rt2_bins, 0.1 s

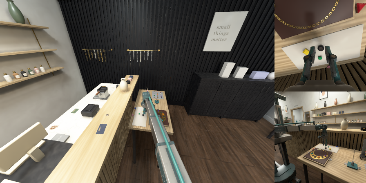R 862 224 67, 0 0 -100, -97 25 0, 29. Camera 45 184 795, 86 14 -49, 16 -99 0

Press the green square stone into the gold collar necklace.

0 132 140 125 128 127 136 178
